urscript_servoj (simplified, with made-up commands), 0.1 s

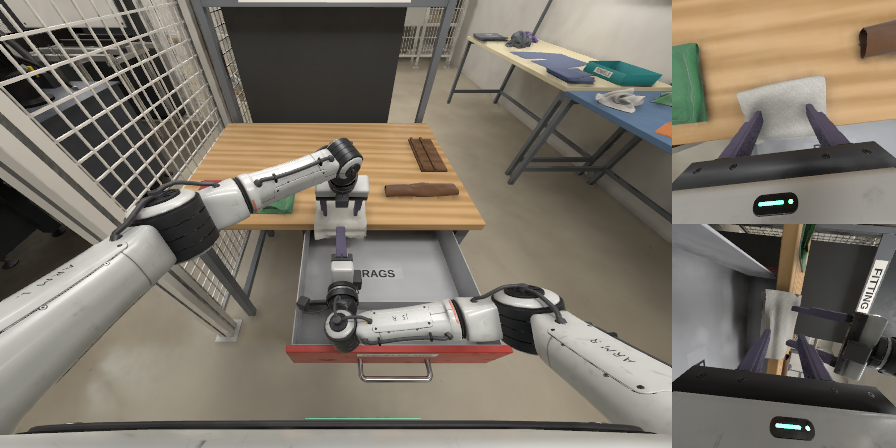R joints 46 14 -102 93 -36 -88 16, 532 -13 872, 98 0 -17, 17 0 98, 50. L joints 73 -1 -80 54 53 -76 57, 630 -14 882, 36 0 -93, 1 -100 0, 81. Torso joints 405. Base. Head 0 49. Camera 148 0 1372, 66 0 -75, 0 -100 0
right: servoj([0.8086, 0.2464, -1.7862, 1.6266, -0.6251, -1.5335, 0.2829])
right: rq_move(156)
left: servoj([1.2725, -0.0176, -1.4010, 0.9424, 0.9252, -1.3273, 0.9917])
left: rq_move(94)
set_torso([0.405])
set_base([0.000, 0.000, 0.0000])
set_head([-0.0006, 0.8498])

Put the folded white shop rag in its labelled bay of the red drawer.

left: servoj([1.2669, -0.0229, -1.4022, 0.9281, 0.9221, -1.3176, 0.9864])
left: rq_move(96)
set_base([0.000, 0.000, -0.0001])
set_head([-0.0006, 0.8487])
